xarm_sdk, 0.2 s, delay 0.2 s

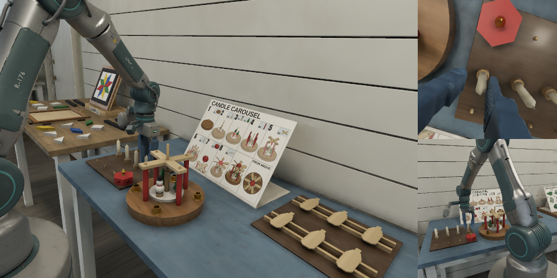R 520 19 65, 0 0 -100, 27 96 0, 32. Base. Camera -133 -573 442, 84 44 -31, 48 -87 7
arm.set_servo_cartesian([520.2, 19.3, 65.1, -180.0, 0.0, 164.5])
arm.set_gripper_position(304)
base.move(0.0, 0.0, 0.0)

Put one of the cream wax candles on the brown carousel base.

arm.set_servo_cartesian([519.1, 17.0, 56.9, -179.9, -0.1, 164.5])
arm.set_gripper_position(1)
base.move(0.1, 0.2, 0.0)
